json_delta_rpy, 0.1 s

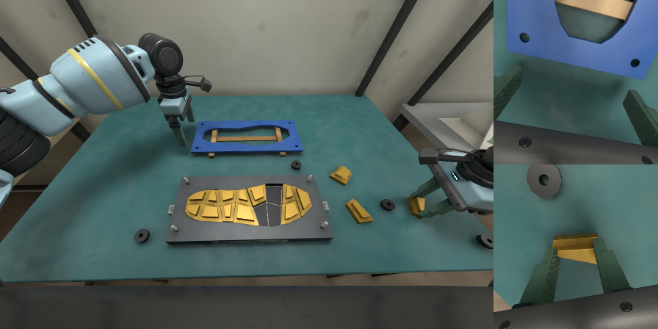R 380 -419 25, -1 0 -100, 98 -19 -1, 37. L 624 190 47, -1 0 -100, -100 -2 1, 110. Base. Head 0 52. Camera 210 0 389, 62 0 -78, 0 -100 0

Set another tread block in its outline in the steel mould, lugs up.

{"right": {"position": {"x": 0.1, "y": 2.5, "z": 8.0}, "rotation": {"roll": 0.0, "pitch": 0.3, "yaw": 0.3}, "grip": 0.23}}
